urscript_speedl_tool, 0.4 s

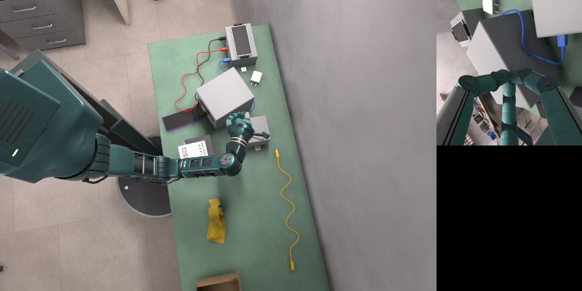R 76 1070 327, -2 70 71, -62 55 -56, 0, tips 0 -8 152, 7 4 153, -7 4 153. Base. Camera 1253, 0 98 19, 100 0 0

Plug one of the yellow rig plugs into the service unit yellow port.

speedl(in_tool([-0.019, -0.009, 0.019, -0.04, -0.04, -0.05]), a=5)
rq_move(255)
set_thumb([0.000, 0.000, 0.000])
set_index([0.000, 0.000, 0.000])
set_middle([0.000, 0.000, 0.000])
set_base([-0.003, 0.000, -0.053])
